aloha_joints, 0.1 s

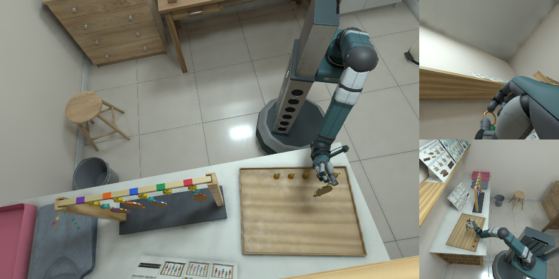R joints 98 52 98 -94 55, -5 -696 1073, 36 -92 17, -68 -14 72, 8, tips 18 30 107, 18 61 108, 6 44 68. Torso joints 568. Base. Camera -297 -938 1908, -18 37 -91, 97 22 -10
[1.717, 0.899, 1.706, -1.638, 0.954, 0.08, 0.018, 0.030, 0.107, 0.018, 0.061, 0.108, 0.006, 0.044, 0.068, 0.568, 0.000, 0.000, 0.000]

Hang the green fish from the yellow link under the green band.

[1.717, 0.899, 1.706, -1.638, 0.954, 0.05, 0.018, 0.031, 0.106, 0.018, 0.058, 0.107, 0.006, 0.044, 0.068, 0.568, -0.055, 0.000, 0.000]
